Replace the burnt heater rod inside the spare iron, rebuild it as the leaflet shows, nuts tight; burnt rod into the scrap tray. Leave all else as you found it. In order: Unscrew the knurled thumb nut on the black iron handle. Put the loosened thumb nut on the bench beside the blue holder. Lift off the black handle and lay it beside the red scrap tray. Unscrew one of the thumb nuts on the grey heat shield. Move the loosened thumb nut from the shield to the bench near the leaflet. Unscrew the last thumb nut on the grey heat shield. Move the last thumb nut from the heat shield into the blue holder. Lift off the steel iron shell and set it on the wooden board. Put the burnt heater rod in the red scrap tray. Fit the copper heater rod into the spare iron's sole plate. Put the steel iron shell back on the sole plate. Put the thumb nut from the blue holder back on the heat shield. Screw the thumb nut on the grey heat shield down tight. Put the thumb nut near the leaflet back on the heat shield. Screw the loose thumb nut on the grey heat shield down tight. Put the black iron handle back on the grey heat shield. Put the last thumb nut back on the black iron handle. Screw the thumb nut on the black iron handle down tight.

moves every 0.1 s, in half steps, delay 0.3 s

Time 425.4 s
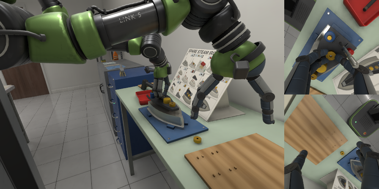C520 R543542324500600500406500534126t500427645i512571647m488572647e441494316 L518562411500600500564500577014t500516644i512483646m488487645e424489413

L493502504500530500500t500476487i500537480m500515493
L493504504500518500500t500476486i500534483m500517491
hold
L493504504t500475485
hold
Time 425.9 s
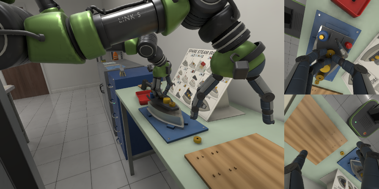C520 R543542323500600500406500534126t500427645i512571647m488572647e441494316 L518561410501600500581499559004t500509640i512481648m488495643e420491414

L493504504499502503500
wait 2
L493504504501516502500
L493504504501532502500
L493504504501542502500
L493504504499544503500
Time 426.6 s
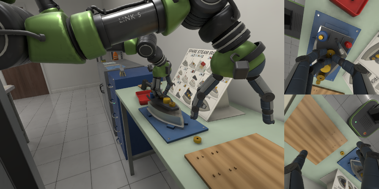C520 R543542324500600500406500534126t500427645i512571647m488572647e442494316 L518561410501600500582499557004t500509640i512481648m488495643e419491414

L494504506499534503500
hold
hold
hold
hold
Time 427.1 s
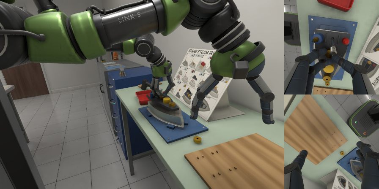C520 R543542323500600500406500534126t500427645i512571647m488572647e442494316 L518561410501600500594499535002t500508640i512479648m488499641e417492415

L497498502500500500500
hold
hold
hold
L497498502500500500500
hold
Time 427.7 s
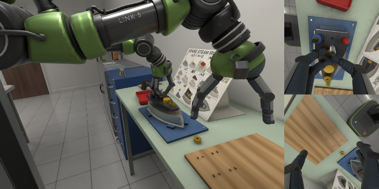C520 R543542324500600500406500534126t500427645i512571647m488572647e442494316 L518561410501600500593499535002t500508640i512479648m488499641e417492415

hold
hold
L498498501500500500500
hold
Lt500476485
Lt500477485m500508494
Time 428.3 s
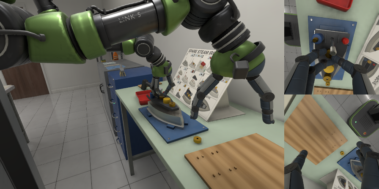C520 R543542324500600500406500534126t500427645i512571647m488572647e441494316 L518561410501600501593499536000t500508640i512479648m488503639e416492415

Lt500476485i500537482m500507495
Lt500487492i500522492m500503497
Lt500500499i500502499m500499500
Lt500503500i500499500m500497500
Lt500504501i500498500m500497501
Lt500505501i500497500m500496501
Lt500509502i500495499m500488503
Lt500511503i500497498m500483504
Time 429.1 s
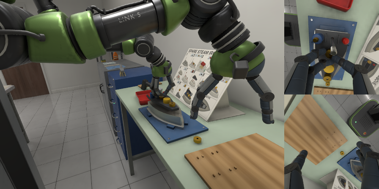C520 R543542324500600500406500534126t500427645i512571647m488572647e441494316 L518561410501600501593499536004t500510640i512477648m488500640e416492415

L496500500t500509503i500500498m500478506
Lt500506503i500502499m500477507
Lt500503502m500477507
Li500502500m500478506
Lm500497501
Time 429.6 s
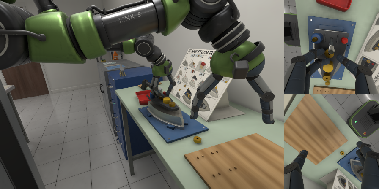C520 R543542324500600500406500534126t500427645i512571647m488572647e442494316 L519560410502600501593498536024t500522644i512474647m488488642e417492415

Lm500506499
hold
L498500501498492501500m500505499
L495504503499470503500
L494504506499446503500
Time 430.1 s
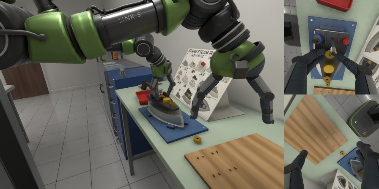C520 R543542324500600500406500534126t500427645i512571647m488572647e441494316 L518561410501600501593499536032t500524645i512476647m488474647e416492415

L494504506500428500500m500501500
L496500505500432500500
L498498504500454500500
L498498501
hold
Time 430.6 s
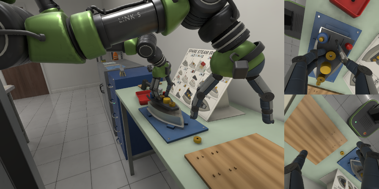C520 R543542324500600500406500534126t500427645i512571647m488572647e441494316 L518562411500600500575500566031t500524645i512476647m488476647e420491414

hold
hold
L497498502
L496498505
hold
hold
